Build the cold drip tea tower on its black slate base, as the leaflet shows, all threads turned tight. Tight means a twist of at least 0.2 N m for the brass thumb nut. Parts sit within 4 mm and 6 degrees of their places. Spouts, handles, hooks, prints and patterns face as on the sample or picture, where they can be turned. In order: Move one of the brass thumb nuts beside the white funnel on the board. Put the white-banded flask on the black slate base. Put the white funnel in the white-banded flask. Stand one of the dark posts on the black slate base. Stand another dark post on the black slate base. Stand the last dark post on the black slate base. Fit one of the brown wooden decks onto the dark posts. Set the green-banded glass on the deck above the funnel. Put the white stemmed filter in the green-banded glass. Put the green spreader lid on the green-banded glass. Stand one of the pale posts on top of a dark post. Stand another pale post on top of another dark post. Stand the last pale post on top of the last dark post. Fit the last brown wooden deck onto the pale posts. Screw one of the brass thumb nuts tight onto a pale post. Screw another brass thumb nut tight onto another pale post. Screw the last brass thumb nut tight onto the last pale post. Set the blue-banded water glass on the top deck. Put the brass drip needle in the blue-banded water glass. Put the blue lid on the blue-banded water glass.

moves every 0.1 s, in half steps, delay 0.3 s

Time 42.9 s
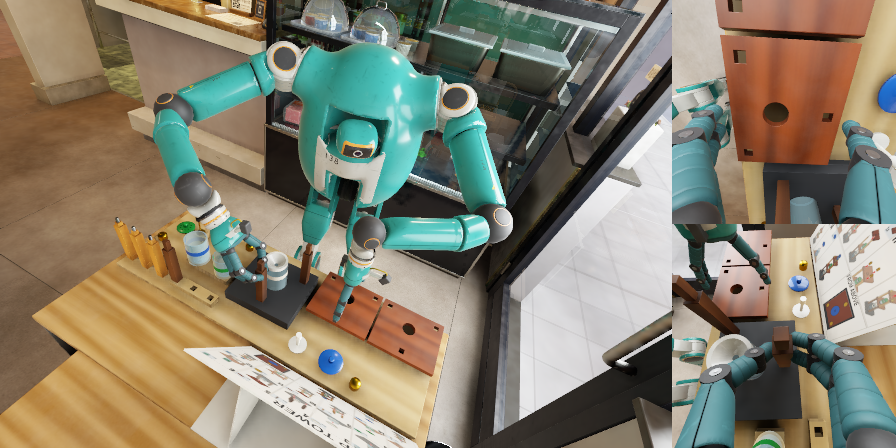C542 R478648365563571470459499409013t500483644i512514646m488514646e408598450 L536670369501600500457501410126t500575645i512426646m488426646e608607384

hold
hold
R499510502
R499504502
hold
R499504502
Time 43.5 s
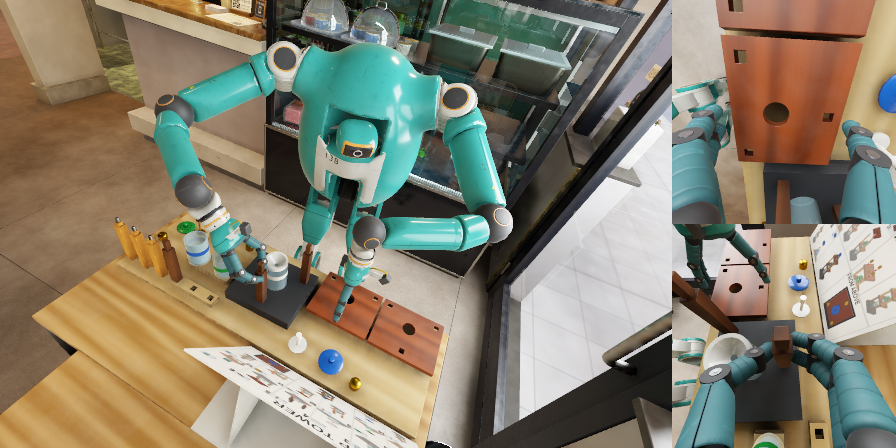C542 R478649365564571470459499409013t500483644i512514646m488514646e408599450 L536670369501600500457501410126t500575645i512426646m488426646e608607384

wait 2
Rt500519491i500484493m500483493
R500504500502498501500t500507498i500494498m500494498
R500502500t500499500i500501500m500501500
R497502501500500500500t500498500i500502500m500502500
R494496503t500497500i500503500m500503500
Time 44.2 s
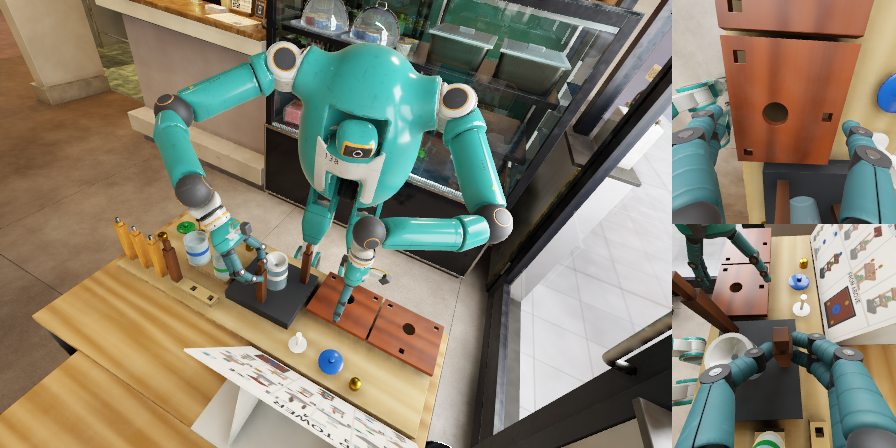C542 R478649365563572470459499409014t500483644i512514646m488514646e408599450 L536670369501600500457501410126t500575645i512426646m488426646e608607384

R487486507t500497500i500504500m500504500
R479476509t500487500i500514500m500514500
R474472511t500487500i500515500m500516500
R471474511i500513500
R464476508t500495500
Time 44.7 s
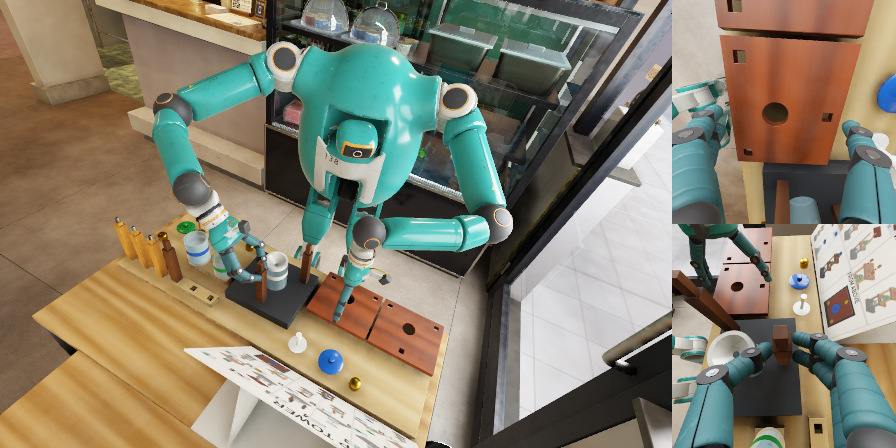C542 R476647366563572471459499409021t500479645i512517646m488517646e407598451 L536670369501600500457501410126t500575645i512426646m488426646e608607384

R444478511
R425478516e478474536
R412480520501502498500e478472540
R405480519e481476540
R403480520e485478535
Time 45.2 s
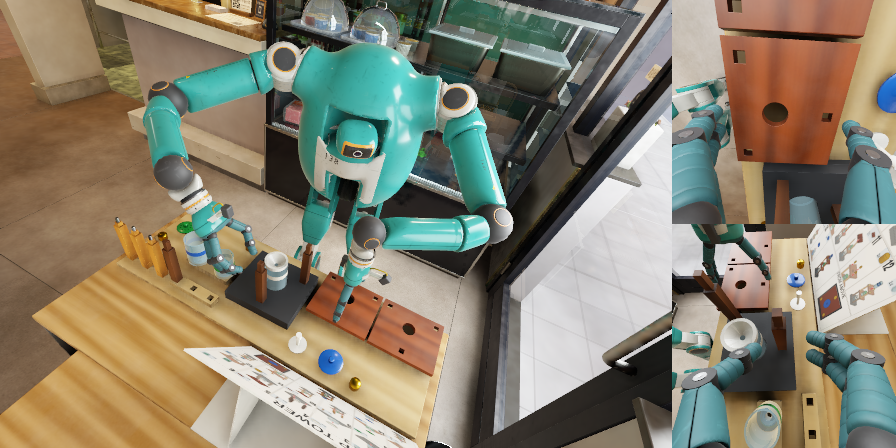C542 R468641368563572471459499409048t500467645i512532646m488533647e403593456 L536670369501600500457501410126t500575645i512426646m488426646e608607384

R404480521500500500500
R405480519
R407490520501502498500
R421510516
R438534514
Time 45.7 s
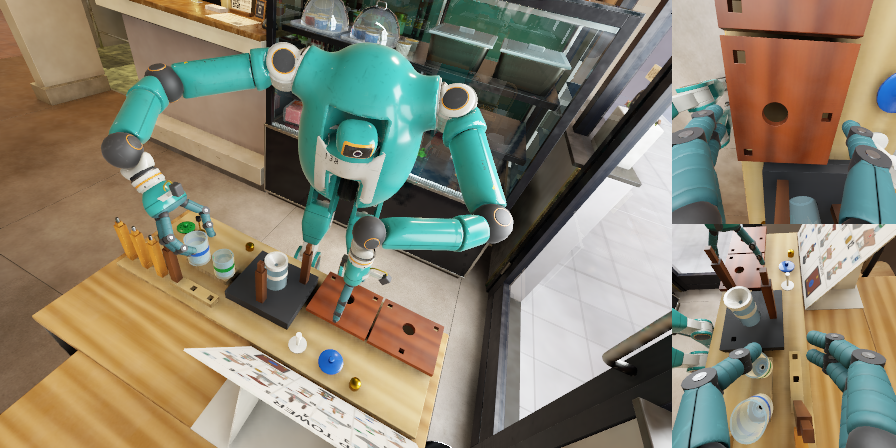C542 R443635374563571470458499409049t500466645i512533646m488533646e398586467 L536669369501600500457501410126t500575645i512426646m488426646e608607384

R464550508498500499500
R485554503
R496544500
R498526499
R500512500
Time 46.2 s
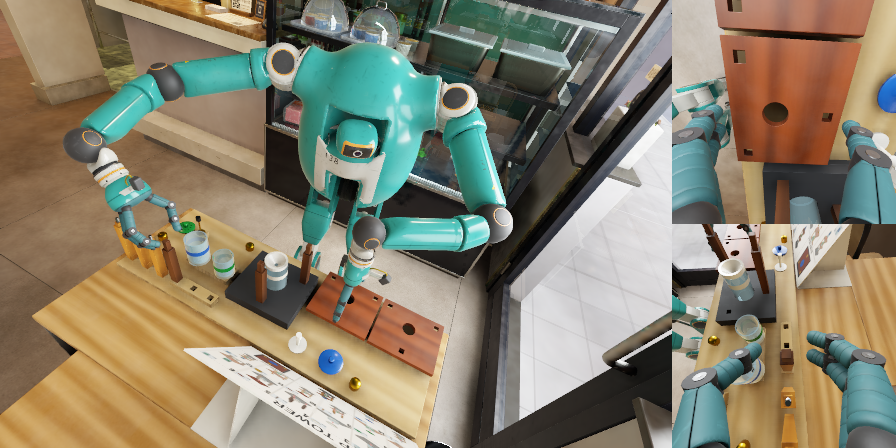C542 R421638378564571469457499410049t500466645i512533646m488533646e397588469 L536670369501600500457501410126t500575645i512426646m488426646e608607384

hold
hold
hold
hold
R502508501500502500500t500504500i500496500m500495500
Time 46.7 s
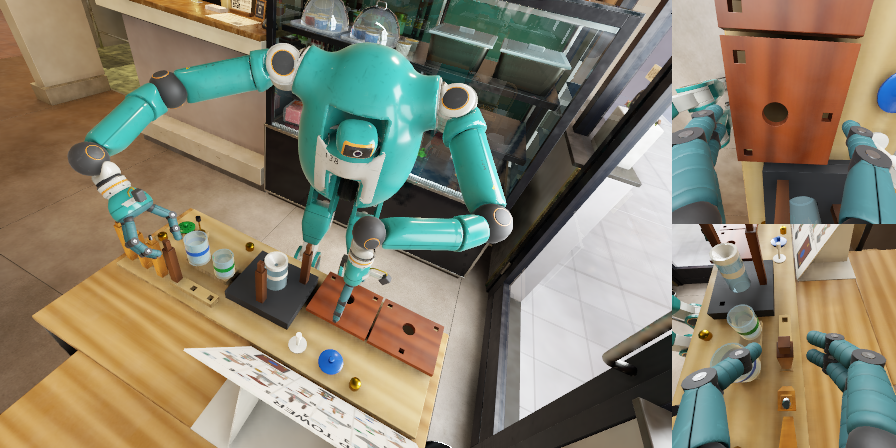C542 R420646378564570469457499410049t500466645i512533646m488533646e399592469 L536670369501600500457501410126t500575645i512426646m488426646e608607384

R502518501
R502524501i500496500
R500524500t500504500i500496500m500495500e503506495
R500518500t500504500i500496500m500495500
R501512498i500496500m500495500
Rt500504500i500496500m500495500
Rt500504500i500496500m500495500
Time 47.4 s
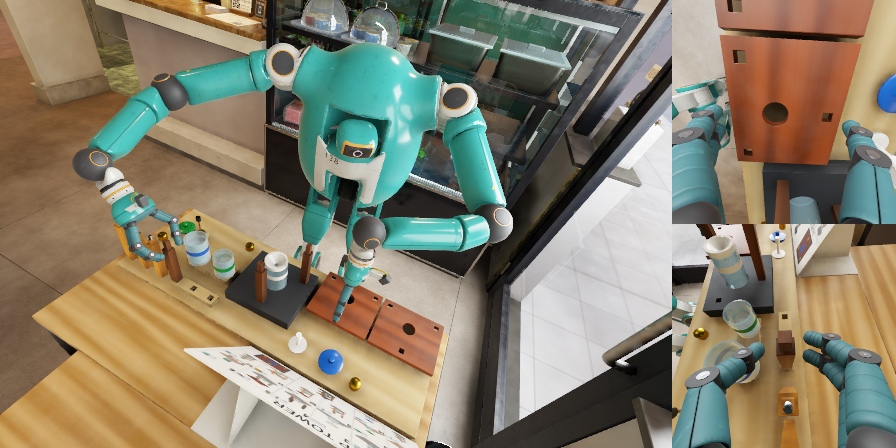C542 R421651378564570468456499410041t500470645i512529646m488528647e399593468 L536670369501600500457501410126t500575645i512426646m488426646e608607384

Ri500496500m500495500
Rt500504500i500496500m500495500
Rt500504500i500496500m500495500
Ri500496500m500495500
Rt500504500i500496500m500495500
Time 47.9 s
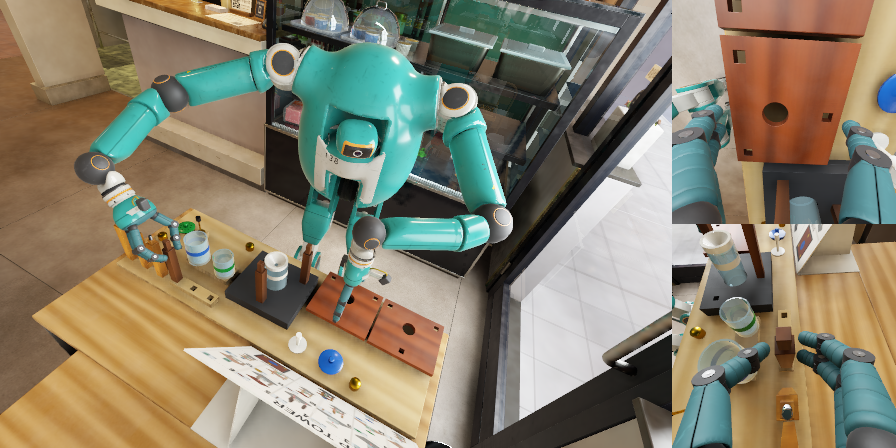C542 R421652378564570468456499410030t500476645i512524646m488522646e399594468 L536670369501600500457501410126t500575645i512426646m488426646e608607384

Ri500496500m500495500
Rt500504501i500496501m500499500
Rt500498500i500496500
R499498502i500495500m500500499
R499490502t500506498i500496498m500494498
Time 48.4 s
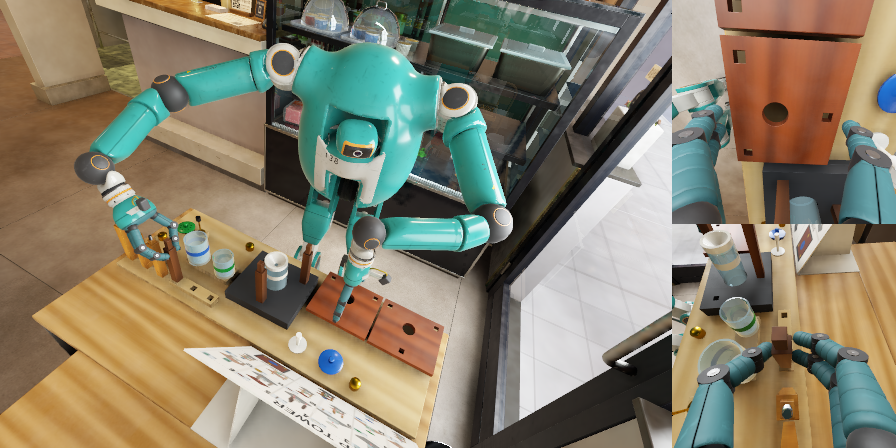C542 R421652378564570468456499410019t500480645i512518646m488515647e399594468 L536670369501600500457501410126t500575645i512426646m488426646e608607384

R500476500t500519493i500490496m500486495
R501454498t500528487i500484492m500480491
R503432499t500528486i500481491m500478490
R510416503i500480491m500477490
R523412508
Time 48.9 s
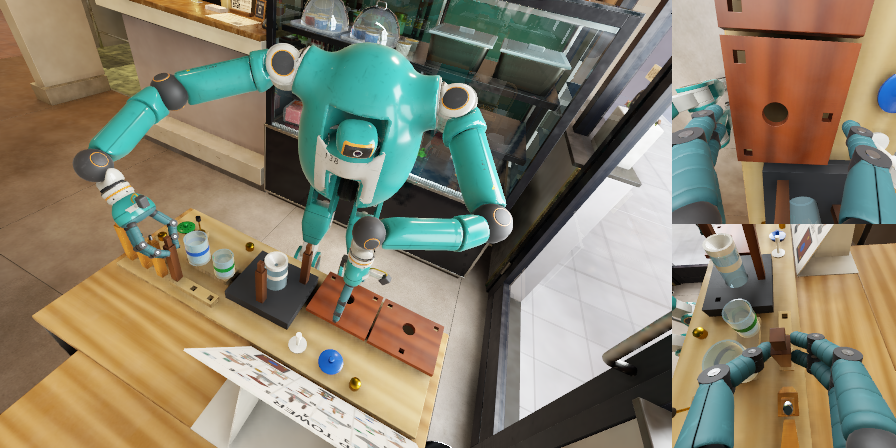C542 R421650378564570468456499410015t500481645i512514646m488514646e399592469 L536670369501600500457501410126t500575645i512426646m488426646e608607384

R550430516e488454523
R575456525
R590480531501498498500
R597494535
R599500536
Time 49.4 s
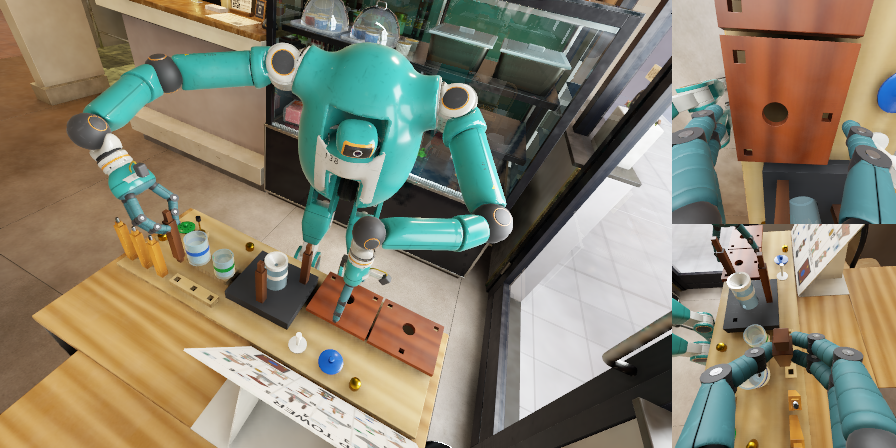C542 R427629380563570468456499410014t500483645i512514646m488514646e396581473 L536670369501600500457501410126t500575645i512426646m488426646e608607384

R599500536
R599500536500498500500
R597506535
R586524531e502508488
R571544525
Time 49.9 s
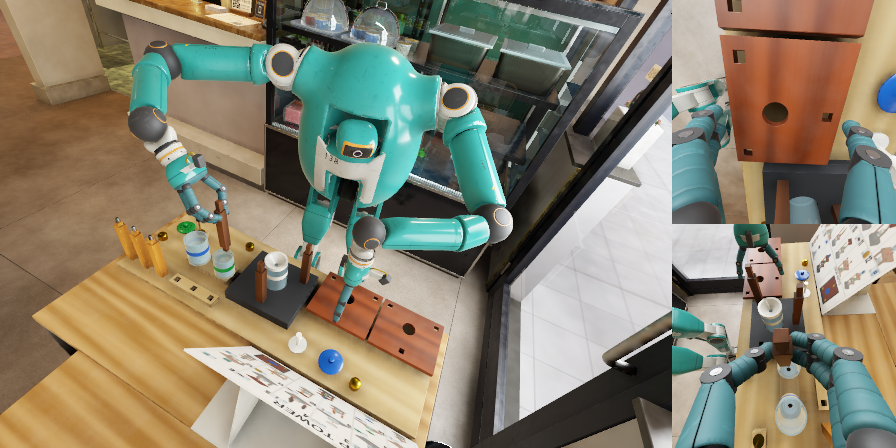C542 R450627389564570469457499410013t500483645i512514646m488514646e394576479 L536670369501600500457501410126t500575645i512426646m488426646e608607384

R544556515
R519560508
R504546502500498500500
R500528500
R500514500
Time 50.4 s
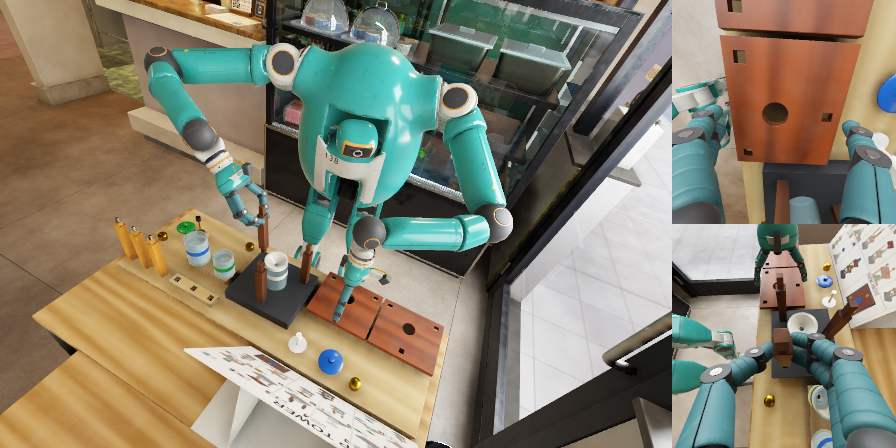C542 R474635397564570469458499409013t500483645i512514646m488514646e395581477 L536670369501600500457501410126t500575645i512426646m488426646e608607384

hold
hold
hold
hold
R499506497500502504500t500526487m500477489
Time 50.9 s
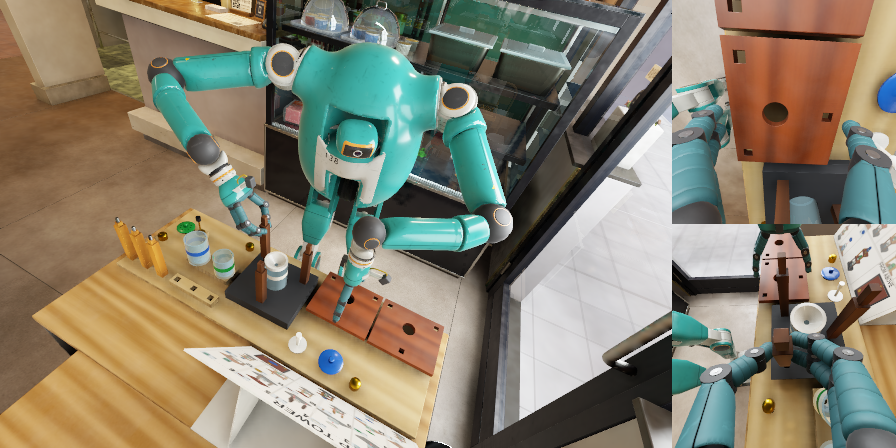C542 R475642398565570470458499409013t500483645i512514646m488514646e396586476 L536670369501600500457501410126t500575645i512426646m488426646e608607384

R498512495501504507500
R499514497
R500514500
R500516500
R500516500
R499520502
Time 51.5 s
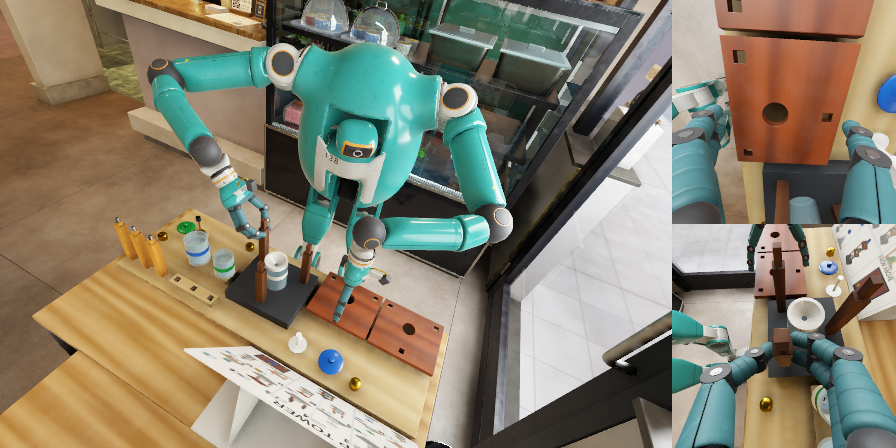C542 R474645397562572469457498410013t500483645i512514646m488514646e396586475 L536670369501600500457501410126t500575645i512426646m488426646e608607384

R499522502
R499522502
R499520502
R499516502
R499516502
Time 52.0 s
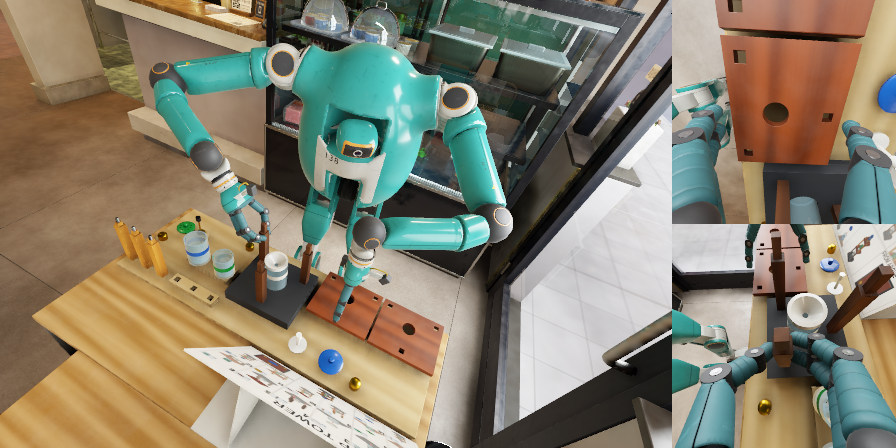C542 R474648397562572469457498410013t500483645i512514646m488514646e397588475 L536670369501600500457501410126t500575645i512426646m488426646e608607384

hold
Rm500478490
R499508502
R499502502
R499502502
hold
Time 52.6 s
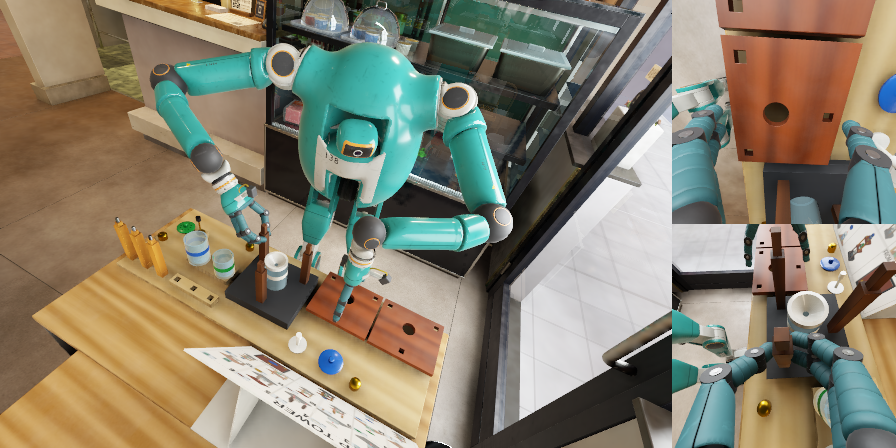C542 R474649397562572468457498410013t500483644i512514646m488514646e397589475 L536670369501600500457501410126t500575645i512426646m488426646e608607385

hold
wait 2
Lt500504498i500496498m500496498
Lt500514492i500486493m500486493
Lt500522485i500477487m500477487
Lt500523482i500476484m500476484
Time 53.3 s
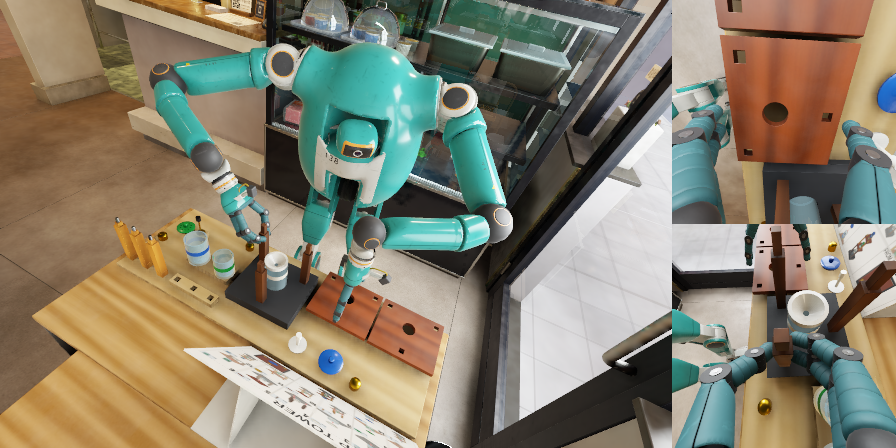C542 R474649397562572469457498410013t500483644i512514646m488514646e397589475 L536670369501600500457501410126t500575645i512426646m488426646e608607384

hold
hold
hold
hold
Rt500520491i500485494m500483493 L501508498498500499500t500496504i500505503m500505503
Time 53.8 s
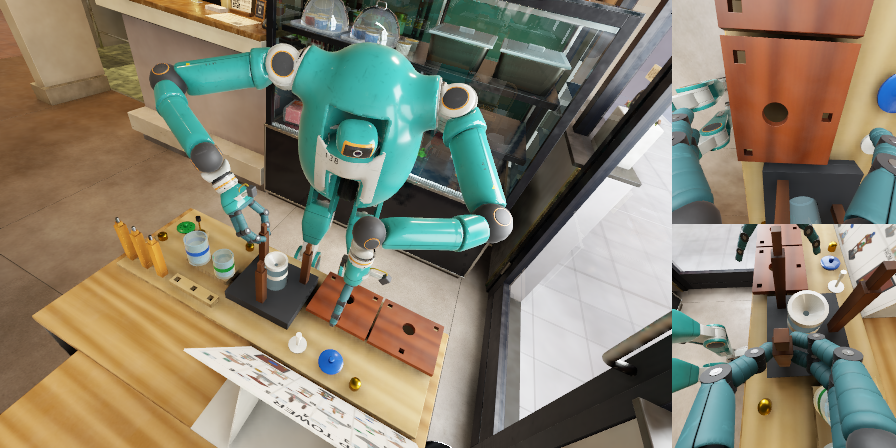C542 R474649397562572469457498410013t500483644i512514646m488514646e397589475 L536670369501600500457501410126t500599628i512401632m488401632e608607384

Rt500507497i500495498m500494498 L499518497498502499500t500488510i500513508m500513508
Rt500499500i500501500m500501500 L498524499t500488510i500513508m500513508
Rt500498500i500502500m500502500 L500528500t500488510i500512508m500512508
Rt500497500i500503500m500503500 L500528500t500489508i500511507m500511507
Rt500496500i500504500m500504500 L500524500t500489508i500512508m500512508
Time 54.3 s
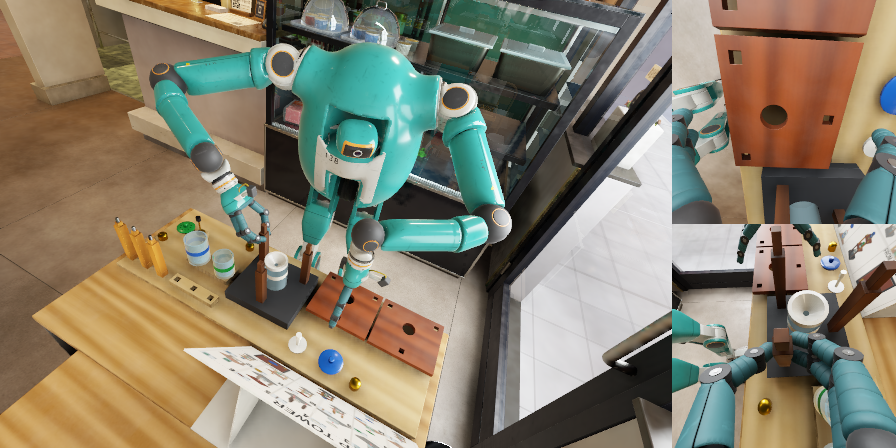C542 R474649397562572469457498410014t500483645i512514646m488514646e397589475 L536671369501600500456500410126t500598629i512403632m488403632e608607385

Rt500492500i500509500m500509500 L500516500t500487507i500512507m500512507
Rt500495501i500507500 L500508500t500488505i500511505m500511505
L500504500t500500499i500501500m500501500
Ri500502500m500502500 Lt500493503i500506503m500506503
Lt500484506i500513505m500513505
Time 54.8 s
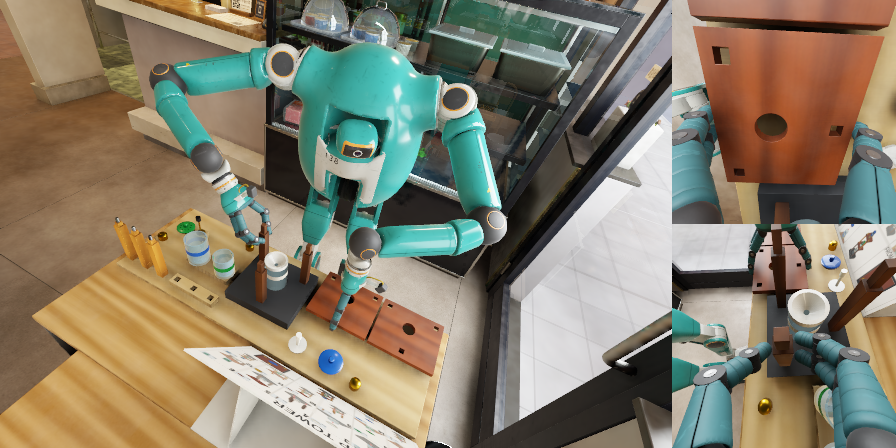C542 R474649397562572469457498410025t500477645i512520646m488519647e397589475 L536678369502600500456500410126t500582642i512420643m488420643e607610386

Lt500476508i500519506m500518506
Li500518506
Lt500476508i500519506m500518506
Li500518506
hold
L502504501
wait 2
R495492502t500492500i500508500m500508500 L502494501
R488484505t500483500i500517500m500516500 L502480501
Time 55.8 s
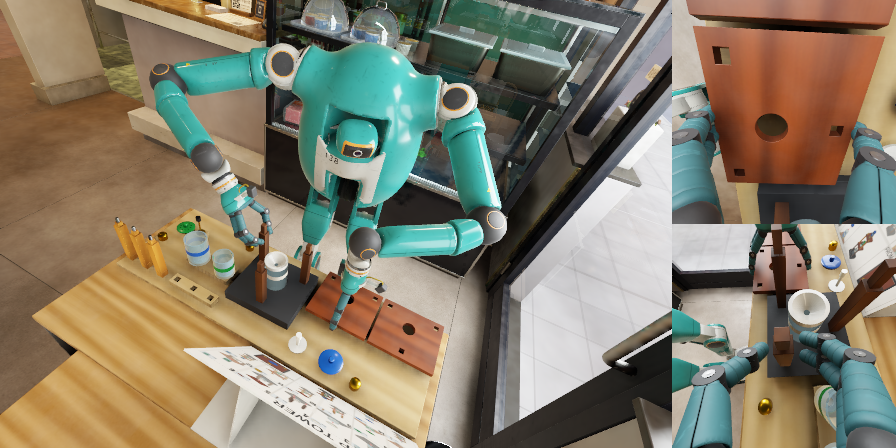C542 R474649397562572469457498410033t500474646i512525646m488525647e397589475 L536678369501600499456500410126t500580642i512423644m488423644e607610386

R478474511t500477500i500523500m500523500 L501452498
R470464518500498500500t500482500 L501428498
R462458525500496500500i500511500 L500410500
R455454528500496500500 L500400500500498500500
R445446518502494501500 L500398500
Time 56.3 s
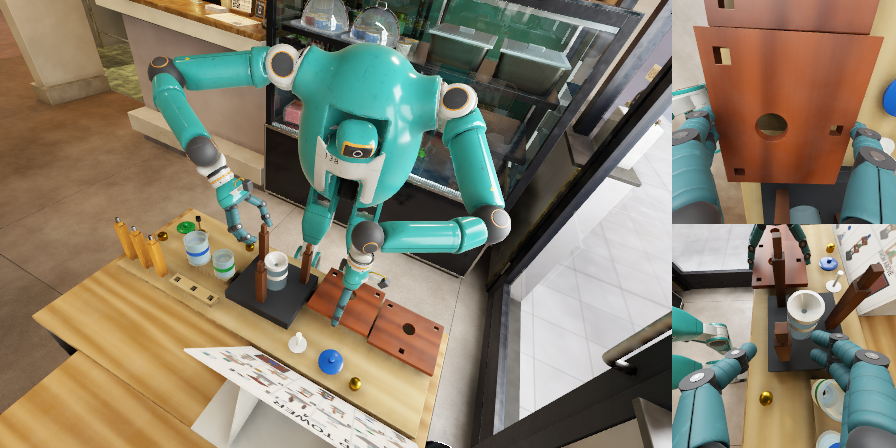C542 R471645399562572469457498410067t500457646i512541647m488541647e396585478 L536671369501600499456500410126t500580642i512423644m488423644e608608385

R438440505502492501500 L497398501
R443444492501492498500 L486402501e482444474
R451454482501494498500 L470412504e467436473
R462472482 L441440511e441442475
R472486485500496500500 L414466515e417454480
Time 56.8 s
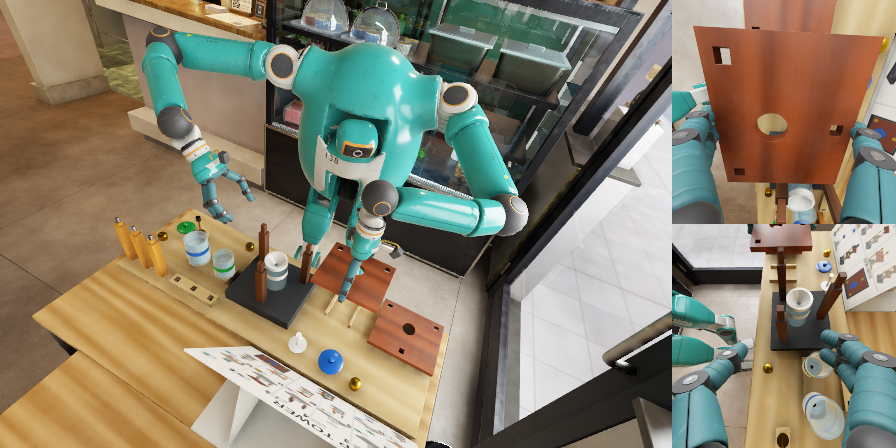C542 R456630403563573473462498408081t500450646i512548647m488548647e394570487 L535643369501600499457500410126t500580642i512423644m488423644e608596380

R486504492 L402486517e404476489
R495512497 L397494517500498500500
R500512500 L397500517
L399500518
L406500517
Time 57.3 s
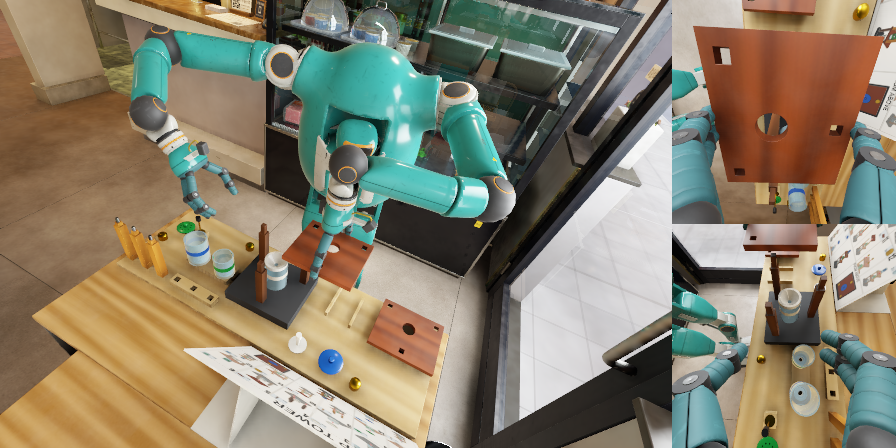C542 R449626399564572475465499406081t500450646i512548647m488548647e394569486 L515632372501600500457500410126t500580642i512423644m488423644e591583374

L416502516
L434506512
L455510507
L477514504
L493516501
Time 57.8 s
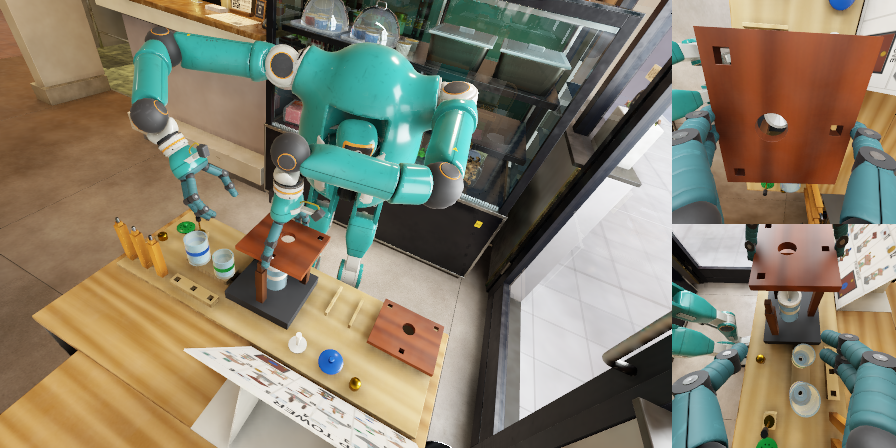C542 R449627399564573475465499406081t500450646i512548647m488548647e394570486 L489632376502600500458500409126t500580642i512423644m488423644e564581378

L500510500
L502504501
hold
hold
L500498500
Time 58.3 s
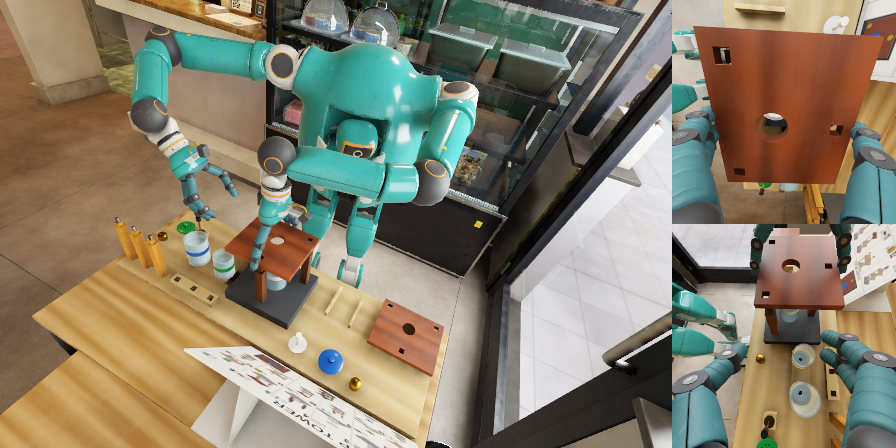C542 R449627399564573475465499406081t500450646i512548647m488548647e394570486 L485635377501600499458500409126t500580642i512423644m488423644e558582380

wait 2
L500502500
L500506500
L500510500
L500510500
L500512500
L500514500
L500516500500498500500
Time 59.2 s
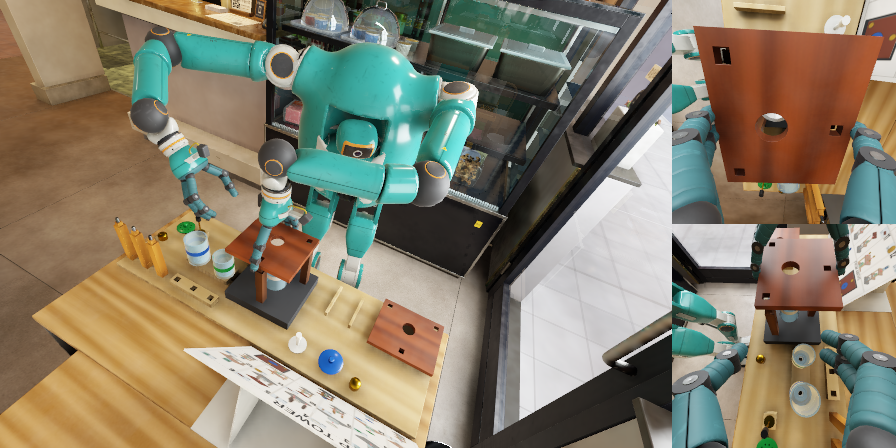C542 R449627399564573475465499406081t500450646i512548647m488548647e394570486 L485637377501600499458500409126t500580642i512423644m488423644e559583380

L500518500
L500518500
L500514500
L500510500
L500506500
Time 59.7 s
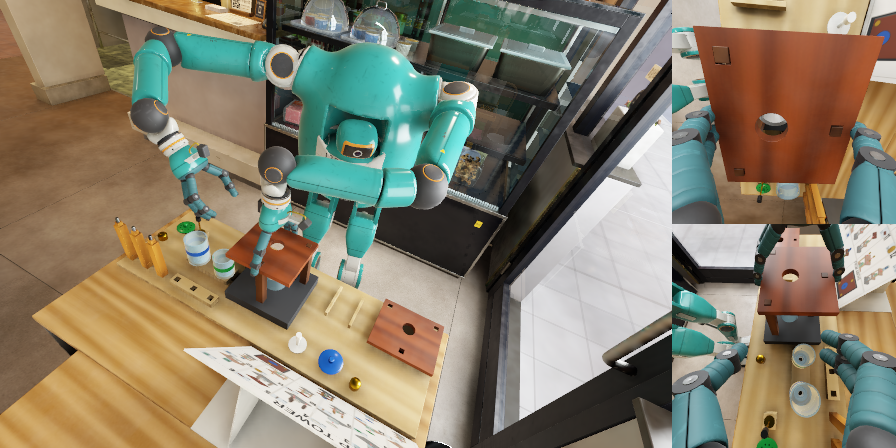C542 R449627399564573475465499406081t500450646i512548647m488548647e394570486 L485641377501600499458500409126t500580642i512423644m488423644e559585381

L500502500
L500500500
hold
hold
R500508496502500505500 L500502500t500488505i500509503m500508503
R500516491503498511500 Lt500499500i500500501m500500501
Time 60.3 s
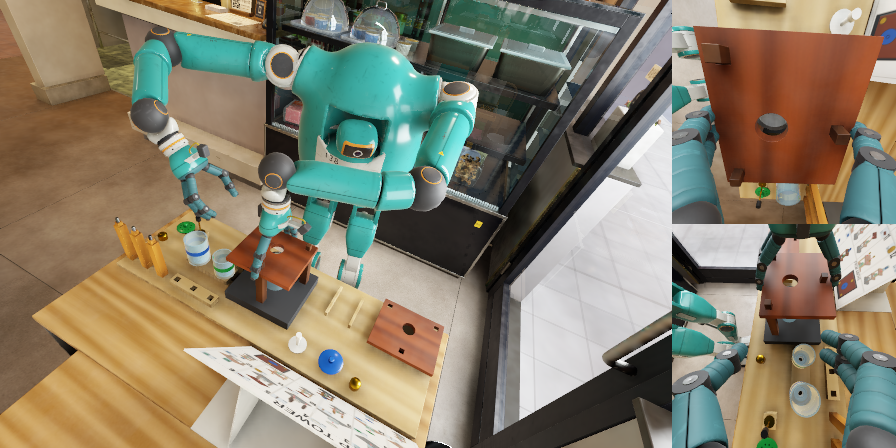C542 R449627399564573475465499406081t500450646i512548647m488548647e394570486 L485644377501600499458500409126t500580642i512423644m488423644e559587381

R502528483506496519500 L500500500500498500500t500501499i500498499m500498499
R504538477506494526500 Lt500503498i500498498m500498498
R505544473507492529500 Lt500503498i500497498m500497498
R504546472508492532500e508522439 L500496500t500509494i500492494m500492494
R503546474508494532500 L500486500i500491494m500491494
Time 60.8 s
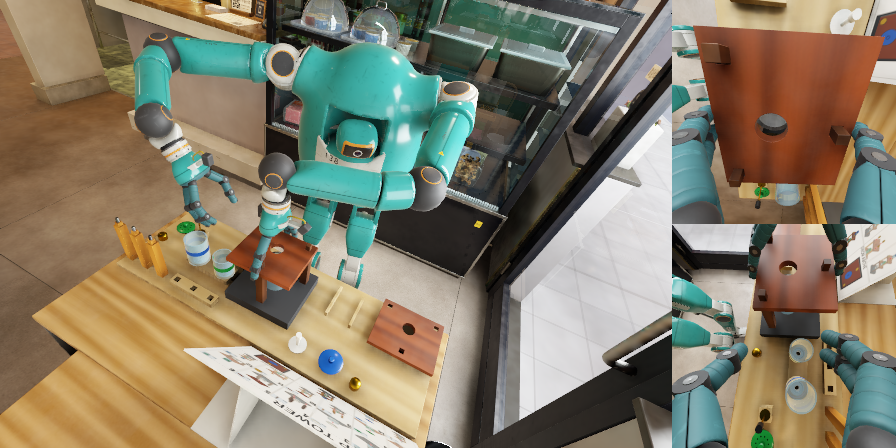C542 R449630397558578478467498406081t500450646i512548647m488548647e394573482 L485644377501600499459499409126t500582642i512420644m488420644e559587381

R504546477508494532500 L501474498t500506496i500494496m500494496
R504546480511492531500 L501452498t500502499
R503548481511492531500 L503438495500502500500
R503542486508492527500 L512438477t500499501
R504536493506494522500 L524450456
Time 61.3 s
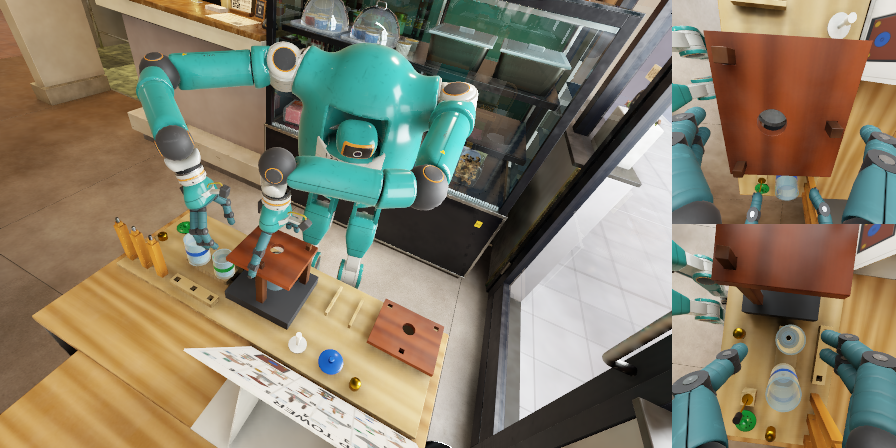C542 R450645390532594489475497403081t500450646i512548647m488548647e397580465 L485640377501600499459499409126t500591636i512412638m488412638e559585380

R502528496505496512500 L535478432t500499500
R501520498 L543508417500502500500
L547526409
R500504500 L545530409500502500500
R500500500 L544534410
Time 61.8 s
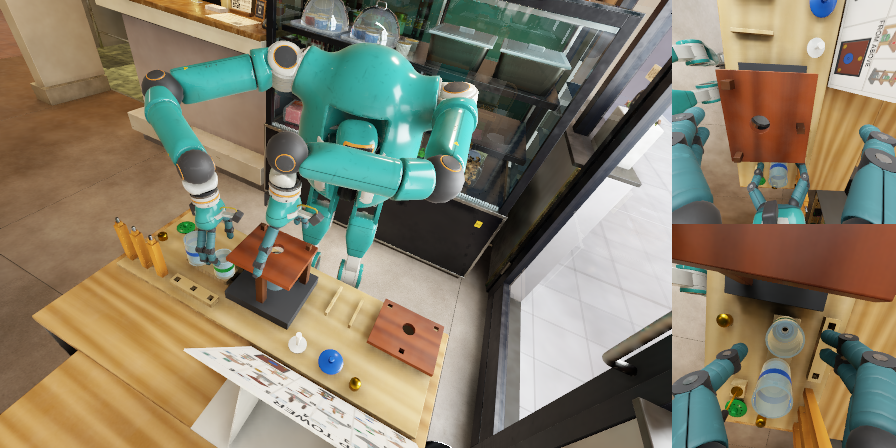C542 R450655388514599497481500402081t500450646i512548647m488548647e402586453 L491628365501600499458499409126t500590636i512412637m488412637e563577377

L542542418500502500500
L533548440
L519550465
L506542485
L502528496
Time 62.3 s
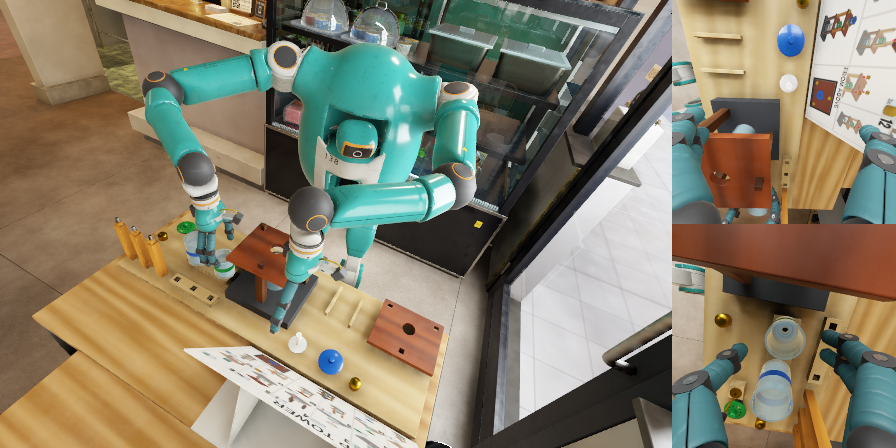C542 R450656388514599497481499402081t500450646i512548647m488548647e402587453 L503636344501600500457500410126t500590636i512412637m488412637e570580376

L500512500
L500504500
hold
hold
hold
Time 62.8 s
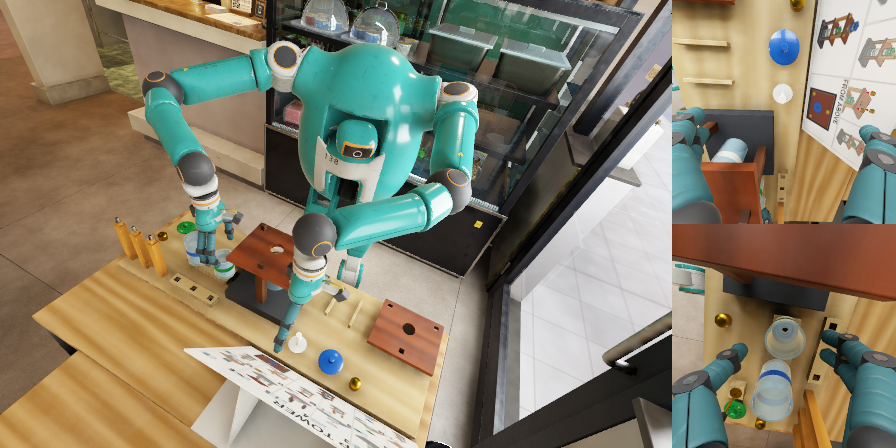C542 R450656388514599497481499402081t500450646i512548647m488548647e402587453 L505646339501600500456500410126t500590636i512412637m488412637e569584377

hold
R502512501t500505500i500496500m500496500 Lt500498502i500504503m500504503
R502526501i500495500 Lt500490507i500512508m500512508
R500534500m500495500 Lt500489508m500512508
R499534497i500495500m500495500 Lt500488508i500512507m500512507
R500526500t500502500i500495500m500495500 Lt500489504i500512503m500513503
R502516501i500495500m500495500 Lt500489502i500512502m500513502
R500508500t500504500i500495500m500495500 L500500500t500492501i500511501m500512501
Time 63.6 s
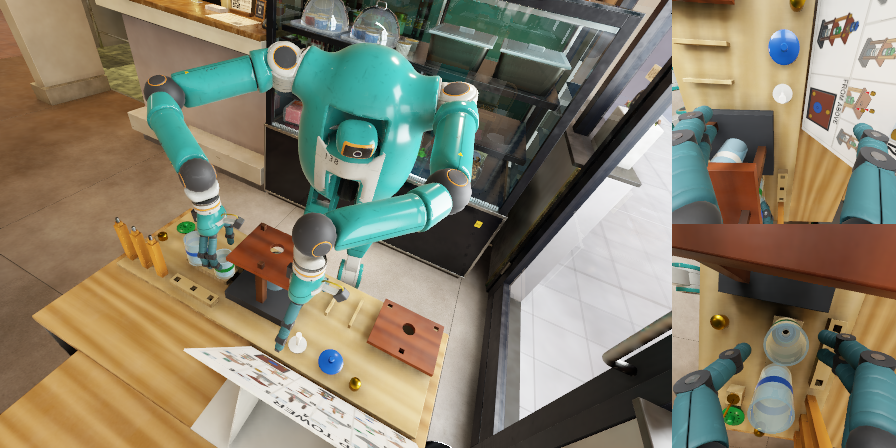C542 R450660388515599497481500402073t500455646i512545647m488545647e403589453 L505646339501600500456500410126t500583641i512420643m488420643e569584377

Rt500504500i500495500m500495500 Li500512500m500512500
Rt500504500i500495500m500495500 Lt500497500i500512500m500511500
Rt500505500i500495500m500495500 Lt500491500i500511500m500511500
Rt500505500i500495500m500495500 Lt500490500i500512500m500511500
Rt500505500i500495500m500495500 Lt500490500i500512500m500511500
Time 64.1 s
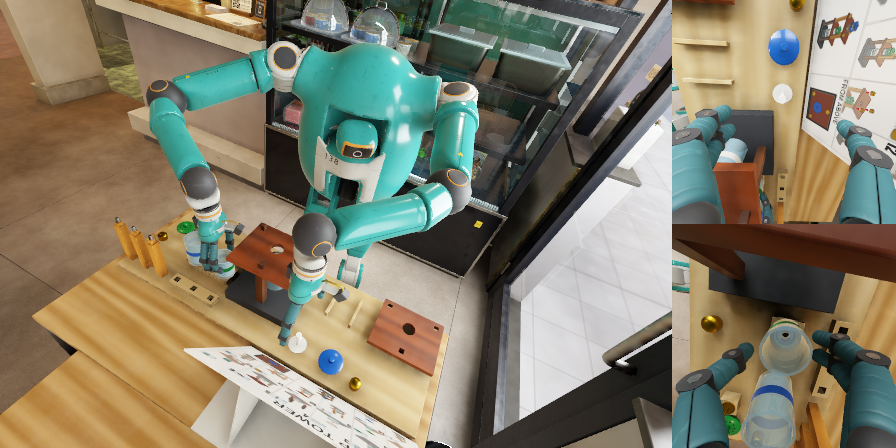C542 R450665388514599497481500402063t500458646i512538647m488538647e404591453 L505646339501600500457500410114t500569646i512437647m488438647e569584377

Rt500505500i500495500m500495500 Lt500492500i500512500m500511500
Rt500505500i500495500m500495500 Lt500492500i500512500m500511500
Rt500506500i500499500m500494500 Lt500491499i500512500m500511500
Rt500504499i500497499m500497499 Lt500490500i500512500m500512500
Rt500508498i500493498m500494498 Lt500490500i500511500m500512500
